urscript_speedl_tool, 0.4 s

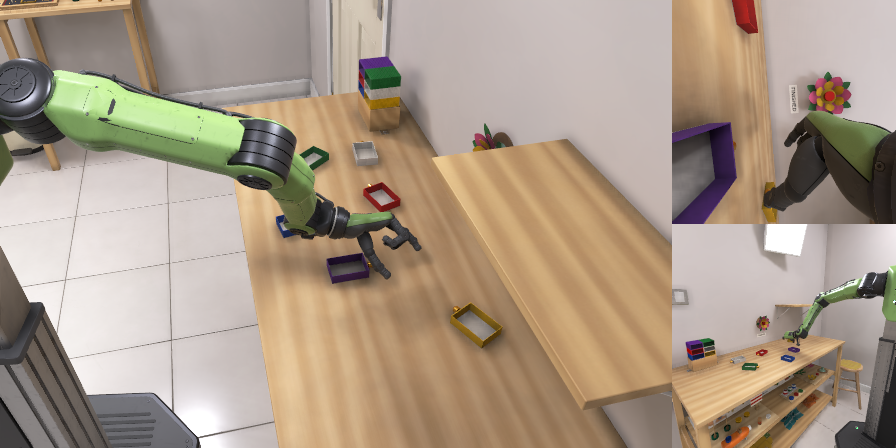R 126 833 868, 63 60 -50, 73 -25 63, 50, tips 15 3 125, 15 91 125, 6 44 74, -10 40 66. Base. Camera 895, 0 65 76, 100 1 0

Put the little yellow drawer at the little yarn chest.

speedl(in_tool([-0.147, 0.039, 0.189, 0.10, -0.21, -0.27]), a=5)
rq_move(124)
set_thumb([0.000, 0.000, 0.000])
set_index([0.000, 0.000, 0.000])
set_middle([0.000, 0.000, 0.000])
set_ring([0.000, 0.000, 0.000])
set_base([0.000, 0.000, 0.000])
